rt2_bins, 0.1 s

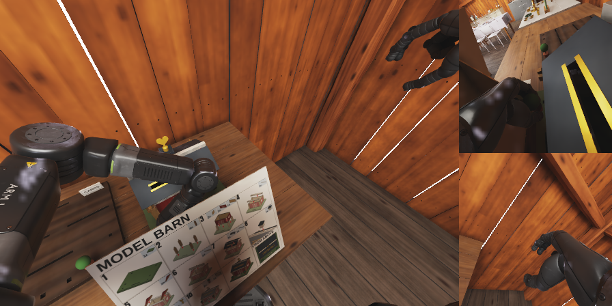R 407 -371 1291, 50 9 -86, 85 15 50, 51, tips 15 14 124, 24 80 125, 6 80 125, -10 40 66, -22 39 60. L 314 160 872, 16 20 -97, 76 -65 -1, 16, tips 14 -35 125, 23 -67 125, 4 -65 123, -10 -40 66, -22 -39 60. Base. Head -4 46. Camera 77 -7 1430, 68 -4 -73, -7 -100 0

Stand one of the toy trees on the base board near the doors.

0 128 128 128 128 128 128 118 128 128 128 128 128 128 128 128 128 128 128 128 128 128 128 136 115 128 128 128 128 251 128 128 128 128 128 128 128 128 128 128 128 128 128 128 128 128 128 128 128 128
